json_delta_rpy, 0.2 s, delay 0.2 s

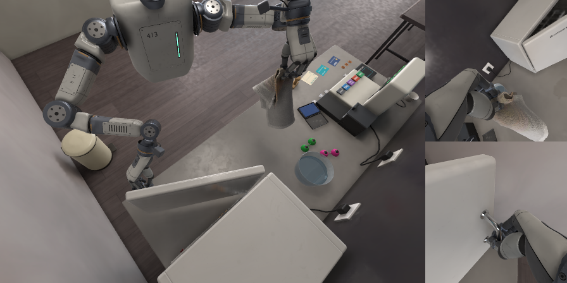R 494 -203 191, 53 12 -84, 23 -97 1, 0, tips 15 45 122, 21 51 125, -1 59 127, -11 46 119, -28 49 109. L 374 314 463, -1 0 -100, -100 0 1, 0, tips 16 -37 124, 22 -51 126, 3 -48 125, -12 -47 122, -28 -49 110. Camera 722 -90 929, -40 20 -89, 36 93 5

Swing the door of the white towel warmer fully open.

{"right": {"position": {"x": -22.2, "y": 7.9, "z": -0.5}, "rotation": {"roll": -0.1, "pitch": 0.3, "yaw": -1.7}}}
